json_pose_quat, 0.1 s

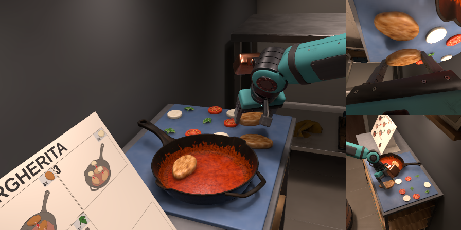R 750 -104 78, 45 -37 -82, 63 78 -1, 85. Camera 294 636 518, 66 -61 -44, -71 -70 -8
{"arm": {"position": [0.750, -0.104, 0.078], "rotation": [0.285, 0.315, 0.899, -0.105], "gripper": 0.085}}

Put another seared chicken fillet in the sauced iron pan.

{"arm": {"position": [0.749, -0.083, 0.090], "rotation": [0.296, 0.213, 0.929, -0.068], "gripper": 0.080}}
